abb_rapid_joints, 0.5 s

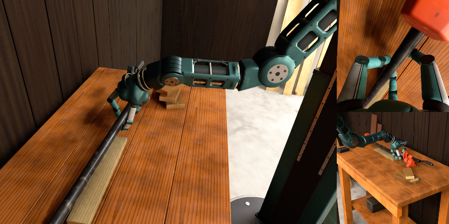R joints 34 25 67 -28 -34 -151, 536 -371 50, 21 -32 -92, -61 70 -38, 41, tips 0 -13 145, 31 18 155, -33 19 155. Torso joints 790. Camera 848 264 532, -52 -66 -55, -81 58 6
MoveAbsJ [34.3,25.0,67.4,-27.7,-34.2,-151.3], vmax, fine, tool0;
g_MoveTo 40.8;
Set_thumb [0.0,-13.1,145.5];
Set_index [30.5,17.6,154.5];
Set_middle [-32.7,18.9,155.3];
Set_torso [790.3];

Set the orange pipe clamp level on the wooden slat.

MoveAbsJ [31.1,17.5,80.5,-33.1,-41.5,-145.3], vmax, fine, tool0;
g_MoveTo 25.4;
Set_thumb [0.0,14.7,121.9];
Set_index [15.5,8.6,150.0];
Set_middle [-18.3,9.7,151.5];
